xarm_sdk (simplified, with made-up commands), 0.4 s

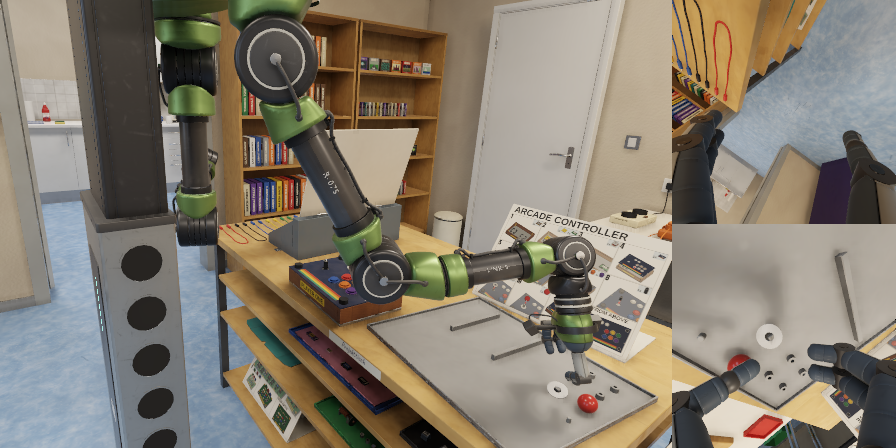R 563 -505 869, 32 16 -94, 52 79 31, 46, tips 0 -32 129, 12 31 130, -12 31 130. L 166 594 941, 16 53 -83, -85 -35 -39, 126, tips 0 75 145, 12 -74 147, -12 -74 147. Base. Camera -236 -837 1366, 55 78 -29, 82 -57 4
right.set_servo_cartesian([563.2, -505.0, 868.8, 161.6, 9.7, 143.4])
right.set_gripper_position(307)
right.move_thumb(0.0, -32.0, 129.3)
right.move_index(11.5, 30.5, 130.4)
right.move_middle(-11.5, 30.8, 130.5)
left.set_servo_cartesian([165.6, 594.2, 941.5, -155.0, 23.1, -57.0])
left.set_gripper_position(850)
left.move_thumb(0.0, 75.2, 145.4)
left.move_index(11.5, -74.1, 146.5)
left.move_middle(-11.5, -74.1, 146.5)
base.move(0.0, 0.0, 0.0)

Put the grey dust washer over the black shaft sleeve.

right.set_servo_cartesian([563.2, -505.0, 848.0, 162.6, 10.9, 143.0])
right.set_gripper_position(311)
right.move_thumb(0.0, -32.8, 129.5)
right.move_index(11.5, 30.8, 130.5)
right.move_middle(-11.5, 30.9, 130.1)
left.set_servo_cartesian([165.6, 594.1, 941.5, -155.0, 23.1, -57.0])
base.move(0.1, 0.0, 0.0)
